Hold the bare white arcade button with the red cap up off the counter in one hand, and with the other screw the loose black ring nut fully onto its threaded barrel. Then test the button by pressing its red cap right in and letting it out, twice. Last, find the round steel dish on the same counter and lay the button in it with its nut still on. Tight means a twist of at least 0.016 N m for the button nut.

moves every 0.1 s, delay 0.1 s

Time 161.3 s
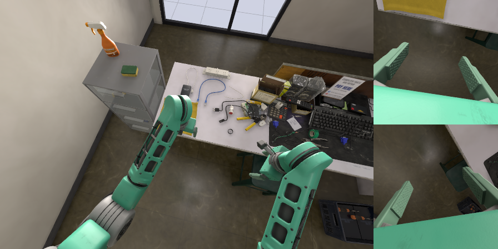C568 R577662268496600507561497579104e547621177 L497667306505600503595496469104e446625226

hold
B500495500
B500482500
B500466500
B500454500
B500448500
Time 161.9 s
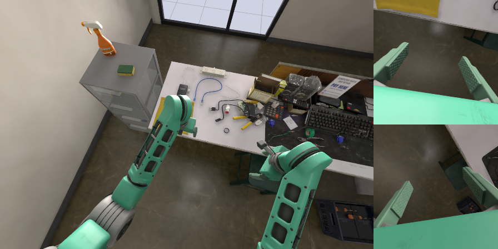C568 R577662268496600507561497579104e545621178 L497667306505600503595496469104e444625226

B500450500
B500458501
B500473501
hold
hold
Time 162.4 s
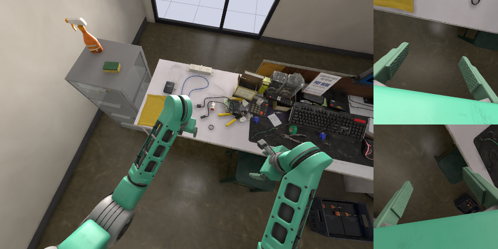C568 R577661268496600507561497579104e547621177 L497667306505600503595496469104e445625226

R497499502500501500460 L498499501500499500460 B500500500
R503492507501504500460 L506494503500496500460
R509484514502508501460 L514489507500492500460
R509476524503513502500 L518481513500487501500
R510471529504516502461 L520478515499484501460
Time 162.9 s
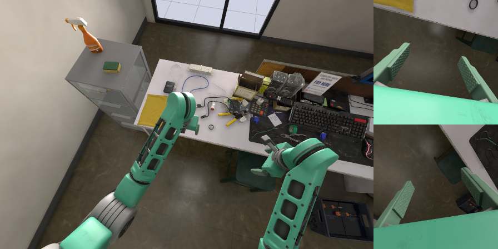C568 R578657272496599509567496574093e548621180 L500664308504600503597496476096e448624228

R513467531504518501500 L524476515499483500467
R513467530504518502500 L524476515499483500500
R511467531504517502500 L523476515499482500500
R512468531504517502500 L523476515499482500500
R512468531504518502500 L523476515500483500500
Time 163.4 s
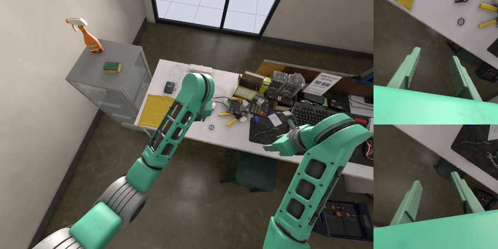C568 R585639289497598518588494547058e555616197 L513651317503600502599497510058e459614241

R512468530505518502500 L523476515500483501500
R512468529505517502500 L523477515499483501500
R513467530504517502500 L524476515499482500500
R513467531504518502500 L524476515499482500500
R513467531504518501500 L523476515500483500500
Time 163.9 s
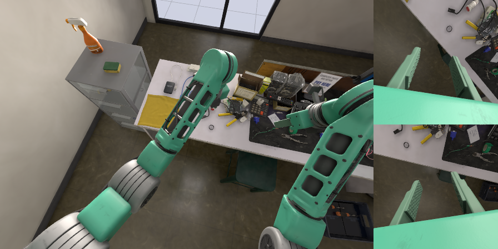C568 R591625303499597525598495520058e560610209 L524640323501600502593498538058e467605249

R513468530505518501500 L523476515500483500500
R513468530505517502500 L523476515499483500500
R512468530504517502500 L523476515499483500500
R512467529504517502500 L523476514500483500500
R510472525504515501500 L520480512500485500500
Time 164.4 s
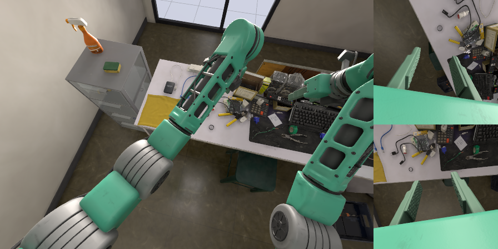C568 R598606320506595531599499485058e566598226 L537626332500600500575500566058e479584260

R508480518503511501500 L515485509500488500500
R504489511502506501500 L508491506
R502495504 L503496502500498500500
hold
hold
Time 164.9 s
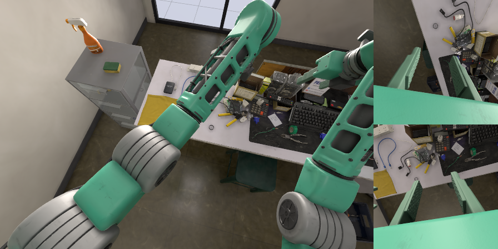C568 R600601325508594533597501475058e567593230 L541622334500600500567500574058e482575262

hold
R500501500 L500501501
R500504500e500504500 L500503500e500503500
R500507500e500507500 L500507500e500507500
R500511500e500511500 L500512500e500512500
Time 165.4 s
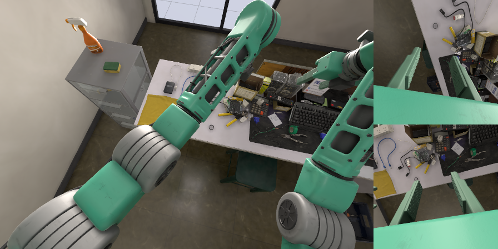C568 R600601325508594533597501475058e567593230 L541622334500600500567500574058e482574262

R500514500e500514500 L500515500e500515500
R500518500e500519500 L500518500e500519500
R500521500e500522500 L500521500e500522500
R500525500e500524500 L500525500e500524500
R500528500e499525499 L500527500e500524499
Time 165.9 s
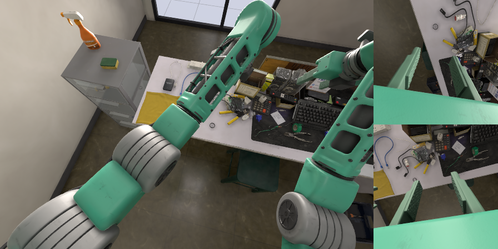C568 R600601325508594533597500475058e567594230 L541623334500600500567500574058e482575262

R500527500e499525499 L500527500e500524499
R500525500e499524499 L500525500e500524500
R500522500e500523500 L500523500e500524500
R500523500e500524500 L500523500e500524500
R500523500e500523500 L500523500e500523500
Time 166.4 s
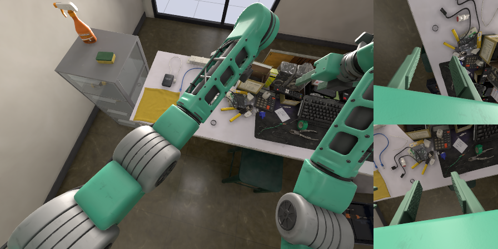C568 R600602325508594533597501475058e567593229 L541624334500600500567500574058e482574262

R500523500e500523500 L500523500e500523500
R500523500e500524500 L500523500e500523500
R500522500e500522500 L500522500e500522500
R500522500e500522500 L500523500e500522500
R500521500e500521500 L500520500e500521500
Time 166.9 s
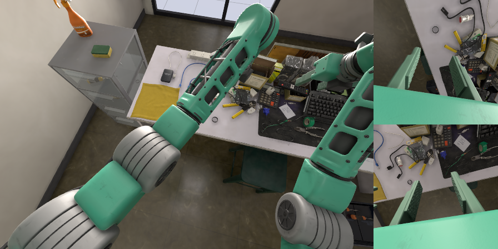C568 R600603325508594533597501475058e567595230 L541624334500600500567500574058e482576262

R500520500e500520500 L500520500e500520500
R500520500e500520500 L500520500e500520500
R500519500e500519500 L500519500e500519500
R500519500e500519500 L500519500e500519500
R500520500e500520500 L500520500e500520500
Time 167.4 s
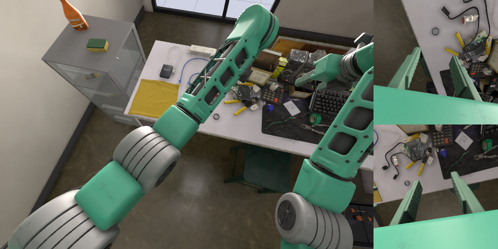C568 R600603325508594533597500475058e567595230 L541624334500600500567500574058e482576262

R500519500e500519500 L500519500e500519500
R500519500e500519500 L500519500e500519500
R500520500e500520500 L500519500e500519500
R500518500e500519500 L500519500e500519500
R500518500e500519500 L500519500e500520500
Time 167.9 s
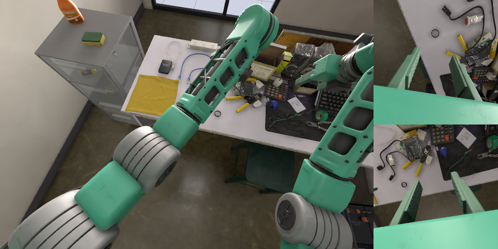C568 R600603325508594533597500475058e567595230 L541624334500600500567500574058e482576262

R500519500e500519500 L500519500e500520500
R500520500e500519500 L500519500e500519500
R500519500e500519500 L500519500e500519500
R500519500e500520500 L500519500e500519500
R500520500e500520500 L500520500e500520500
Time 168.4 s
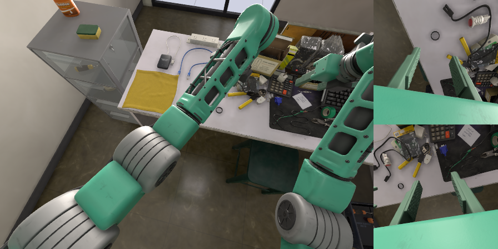C568 R600603325508594533597501475058e567594230 L541624334500600500567500574058e482575262

R500519500e500519500 L500519500e500520500
R500520500e500519500 L500520500e500520500
R500520500e500520500 L500520500e500520500
R500520500e500520500 L500520500e500519500
R500518500e500519500 L500518500e500518500
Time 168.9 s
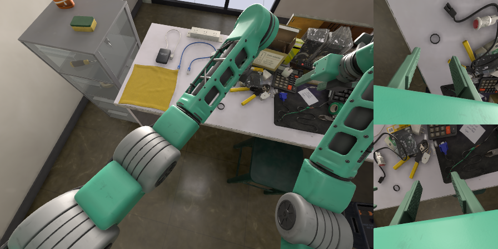C568 R600603325508594533597501475058e567594230 L541624334500600500567500574058e482575262

R500518500e500518500 L500517500e500518500
R500518500e500518500 L500518500e500518500
R500517500e500517500 L500518500e500518500
R500517500e500518500 L500518500e500518500
R500516500e500517501 L500516500e500518500
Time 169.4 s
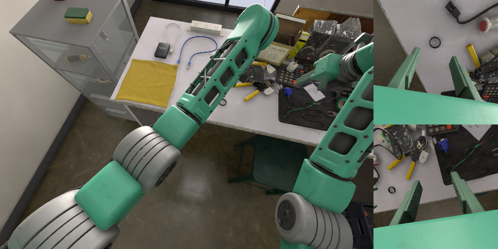C568 R600603325508594533597500475058e567595230 L541624334500600500567500574058e482576262

R500513500e500515501 L500513500e501516500
R500510500e500512501 L500510500e501512501
R500506500e500507501 L500506500e500507500
Le500503501
hold
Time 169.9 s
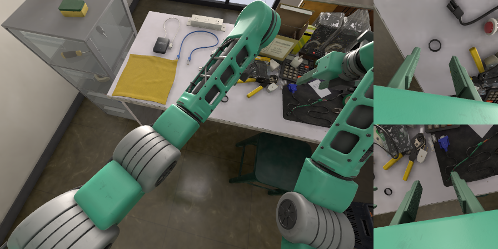C568 R600601325508594533597500475058e567594230 L541623334500600500567500574058e482575262

hold
hold
L500507500500500500487
L500515499
L500524498
L501527499
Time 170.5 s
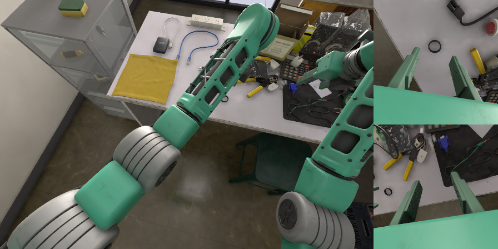C568 R600601325508594533597500475058e567594230 L541625334500600500567500574058e481576262

L501526499
L501523499
L500519500
L500515500
L500509500
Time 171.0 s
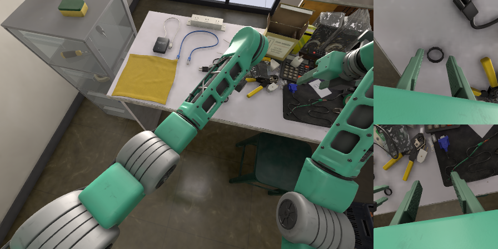C568 R600601325508594533597500475058e567594230 L541637334500600500567500574045e481581261

L500507500
hold
hold
L500502500500500500481
hold
hold
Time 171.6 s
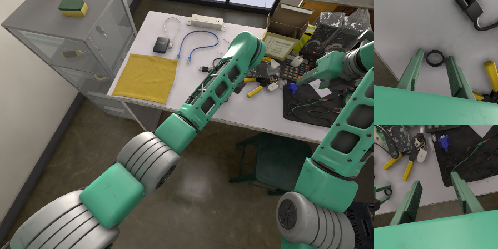C568 R600601325508594533597501475058e567594230 L541640334500600500567500574045e481581261

hold
hold
hold
hold
hold
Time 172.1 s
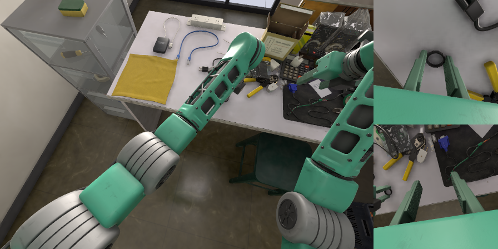C568 R600601325508594533597500475058e567594230 L541640334500600500567500574033e481581261

L500498500500500500492
L500487500
L498474500500499500500
L489464503502495498500
L478463505503490496500
L468469505504486494500
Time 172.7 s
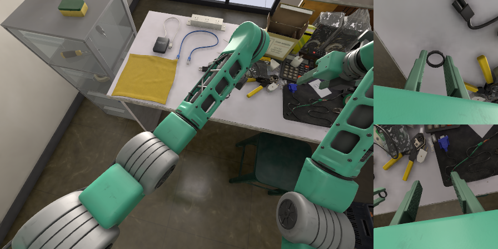C568 R600601325508594533597500475058e567594230 L540631334501600502565498576033e480582261

R497501501 L463474506505484494500
R489502507 L462479507505483494500
R479503513 L462479508505483493500
R467505521 L462479509505483493500
R459507525 L461478509505483493500
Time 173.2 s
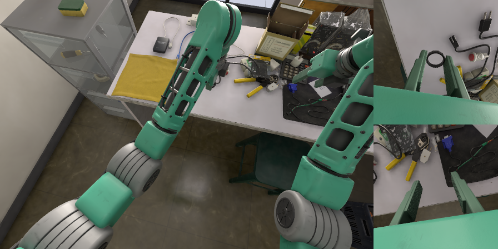C568 R596601327508594533597500475058e566594231 L522617337511599512542484590033e468596258

R456507527 L461478508505483494500
R456507528500501499500 L461478508505483494500
R456506527 L462479508505483493500
R456507527 L462479508506483493500
R455507528 L461478508506483493500
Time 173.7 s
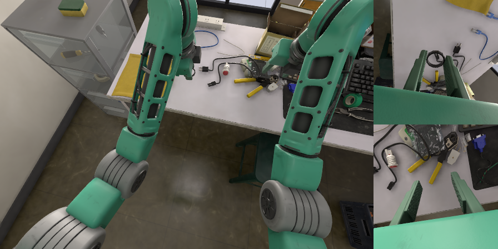C568 R575605341509594533597500474058e556591238 L503606342517595526511472595033e458602257

R455509527 L462479508505484494500
R458513527 L467481507504486495500
R460520526 L475486506503489496500
R466529523 L486492503502494497500
R470535520
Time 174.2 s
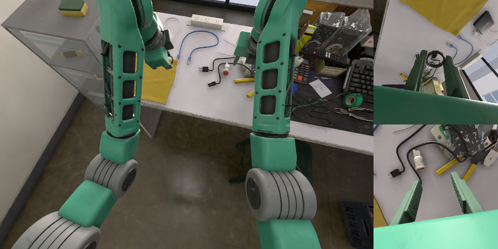C568 R553611355509594532597499474058e547585246 L485596345519590539483464592033e451605257

R477533516 L500500500500499500500
R483526513
R490515508
L500500500
hold
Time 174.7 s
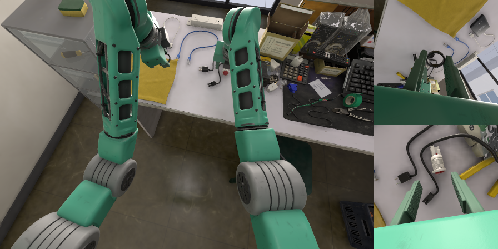C568 R541625363509594533597499474058e542582249 L484596346519590540480464591033e450605257

hold
hold
R503507500500500500486 L500500500498488495500
R506515500 L500500500495477490500
R508522500500501500500 L500500500496481491500
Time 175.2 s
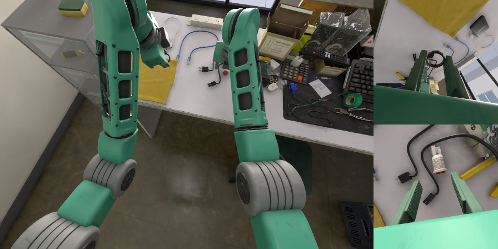C568 R542627363509594533597500475058e542584248 L484596345519590540469467589033e451606257

R508522502 L500500500
R505519503
R502514504
R501510504
R501509503
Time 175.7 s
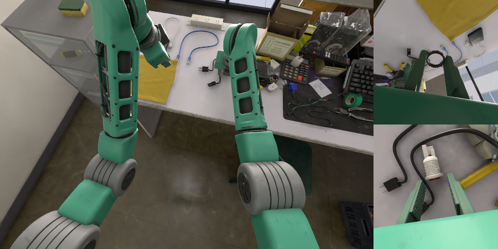C568 R545636364509594533596500474044e543585249 L484596345519590540457471586033e450606257

R500505502
hold
hold
R500503499500500500460
R500503499500501500460
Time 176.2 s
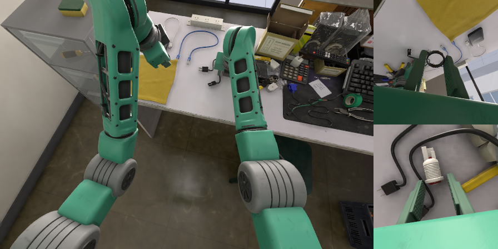C568 R545637365509594533596500474044e543584249 L484596345519590540457471586033e450606257

R500503500500501500460
hold
R501502499500500500460
hold
R501501499
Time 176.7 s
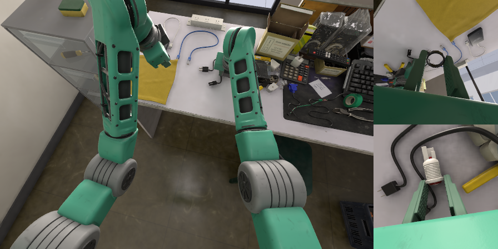C568 R545638365509594534596501473032e543584249 L484596346519590540457471586033e450606257

hold
R500499499
R499488497
R498475495501500499500
R495468493507501497500
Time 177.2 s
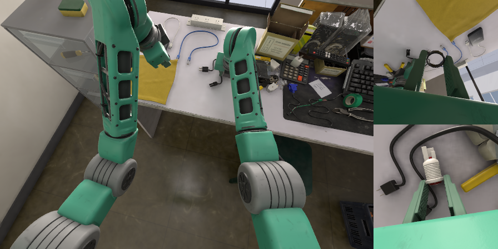C568 R545637364509594533596501473031e543585249 L484596345519590540457471586033e450606257

R493471490513502495500 L500500500500499500500
R491479488517503494500
R491483489519503493500
R492486491519503493500
R492485492518503493500
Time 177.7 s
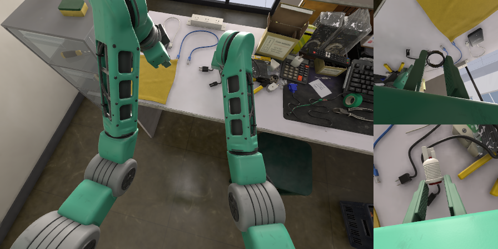C568 R541623359518583553595499470031e540601237 L484596345519590540457471585033e451606257

R492484491518504493500 L504498499498498499500
R492485490518503494500 L509497498496496498500
R493486491519503493500 L514496496495493497500
R493486492519502492500 L517496495493491496500
R493487492518501492500 L518495495493490495500
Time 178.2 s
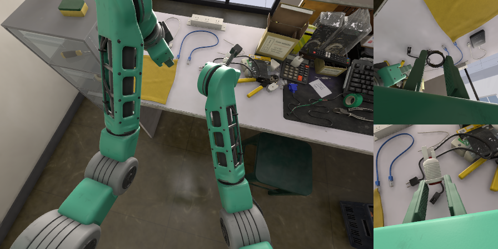C568 R538616355530559575593499464031e537615222 L487595345519591537451476584033e452603258

R494488492518501491500 L518494495493491495500
R495491493518501491500 L517495495493491495500
R495492493518500490500 L518494495492491495500
R496493493517499489500 L518495495492490495500
R497494494516499489500 L518495494492490495500
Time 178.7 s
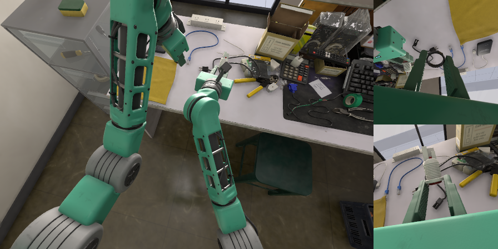C568 R534610350538528588592496462031e536623209 L496592342521594528436492577033e456597260

R497495495516498488500 L518495494493491495500
R497496495516498488500 L519494495493491495500
R497497495516498488500 L518494495493491495500
R497497495516498487500 L518494495492490495500
R497497495516498487500 L518494495492491495500
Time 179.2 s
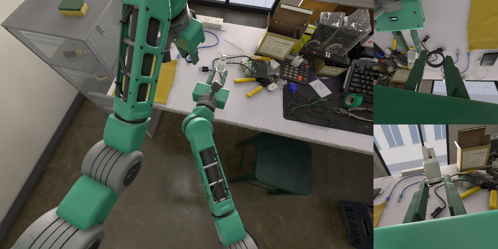C568 R533607347537495593592487462031e538629201 L506590339525595519424507565033e459589261

R497497494516498488500 L519494495492491495500
R497497494515498488500 L519495495493491496500
R497498494515498488500 L519496495493491496500
R496498493516498487500e501502501 L519501496493491496500e505494501
R495497493516498487500e501500502 L519506497494492496500e504497500
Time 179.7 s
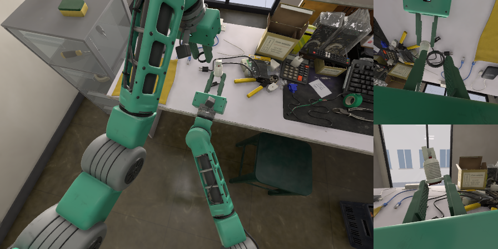C568 R531606344528461587589477461031e540631198 L516587336531595510415523548033e463583262

R495498494513498489500e501500506 L515510499496495497500e503502499
R496497495511498492500e500499504 L510513500e502506499
R498499497506499495500 L506514501499499499500
L505514500
R500500500 L504511501
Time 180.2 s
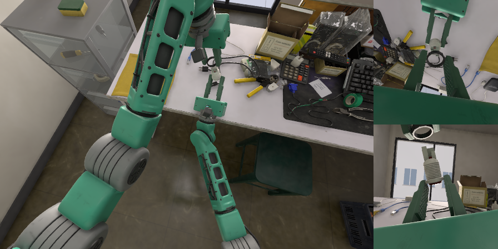C568 R529605342519442580586471458031e540631200 L522592336533594507413528541033e464584262

L503509501
L502505501
hold
hold
hold
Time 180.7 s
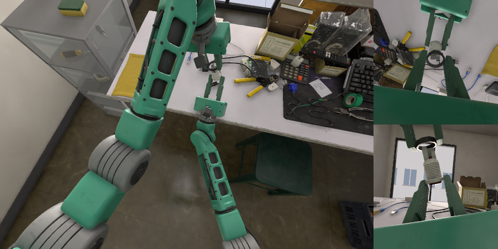C568 R529605342519442579586471458031e540631200 L523596336534594507413528541033e464587262

hold
L500502501
L501504501
L502507501
L503507501
L503508500
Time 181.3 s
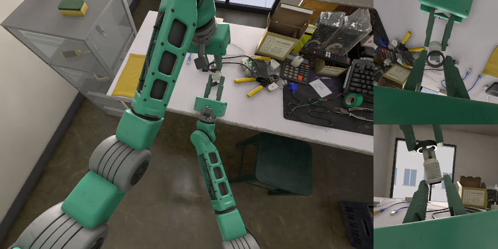C568 R529605342519442579586471458031e540631200 L524597336534594507413528541033e464587262

L503507500
L503507500500499500500
L503506501498493499500
L502505500496487499500
L501503500496489499500
